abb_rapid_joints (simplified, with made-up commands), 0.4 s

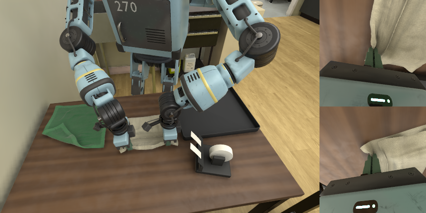R joints 70 -9 -87 40 68 -66 -63, 472 70 14, -6 13 -99, -91 -41 0, 2. L joints 80 38 -111 93 65 -57 -1, 406 214 13, 1 0 -100, -92 -38 -1, 2. Torso joints 490. Base. Camera 802 310 623, -68 -22 -70, -29 96 -2
T_ROB_R: MoveAbsJ [69.6,-9.2,-86.6,40.0,68.0,-66.3,-63.3], v10, fine, tool0;
T_ROB_R: g_MoveTo 1.9;
T_ROB_L: MoveAbsJ [80.1,37.9,-110.8,93.2,64.8,-57.0,-1.1], v10, fine, tool0;
T_ROB_L: g_MoveTo 2.0;
Set_torso [489.6];
Set_base [0.0,0.0,0.0];

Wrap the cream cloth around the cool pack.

T_ROB_R: MoveAbsJ [70.9,-2.2,-87.0,56.0,66.3,-70.7,-54.6], v200, fine, tool0;
T_ROB_R: g_MoveTo 0.0;
T_ROB_L: MoveAbsJ [81.7,40.0,-110.5,99.6,63.5,-60.1,2.5], v80, fine, tool0;
T_ROB_L: g_MoveTo 0.0;
Set_base [-0.3,0.0,0.0];
